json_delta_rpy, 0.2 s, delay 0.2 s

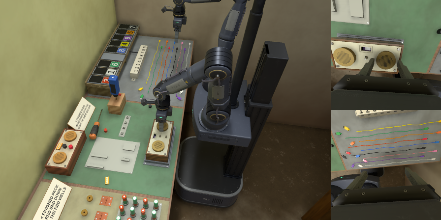R 323 -307 1093, 0 0 -100, 0 -100 0, 110. L 315 244 915, -1 0 -100, 2 -100 0, 66. Base. Camera 177 1069 1890, 10 -68 -72, -99 -17 2

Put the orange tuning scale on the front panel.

{"left": {"position": {"x": 22.6, "y": 33.7, "z": 4.2}, "rotation": {"roll": 0.0, "pitch": -0.2, "yaw": 1.7}}}
